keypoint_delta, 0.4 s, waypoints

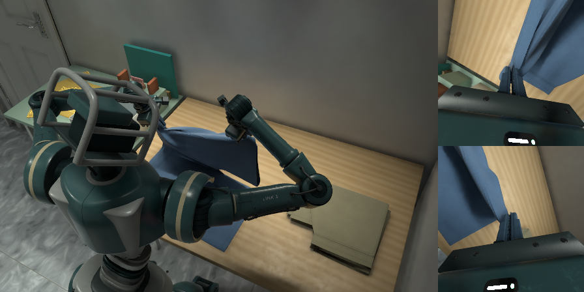R 27 872 959, 8 88 46, 61 -41 68, 4. L -282 980 1150, 30 93 23, -26 31 -91, 5. Base. Camera 1958, -4 69 72, 100 6 0

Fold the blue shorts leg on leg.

R501500499502498504496501498 L500500500501499504498501496 B500500500
